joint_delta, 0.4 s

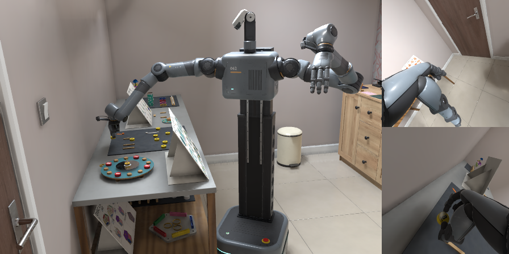R joints 24 90 -72 63 82 -69 133, 262 -799 65, -1 -1 -100, -82 -58 1, 13, tips 17 25 108, 26 65 110, 6 44 68, -13 41 60. L joints 13 75 24 127 77 -99 33, 477 374 451, 0 0 -100, -100 0 0, 96, tips 17 13 122, 29 -106 123, 6 -107 125, -18 -107 121. Torso joints 721. Base. Camera 1896 460 736, -87 -39 -30, -39 92 -5

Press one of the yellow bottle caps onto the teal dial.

R604450481522396472469487t502514494i499485492m500500499r500501499 L498499501501499500500500 T501 B500500500
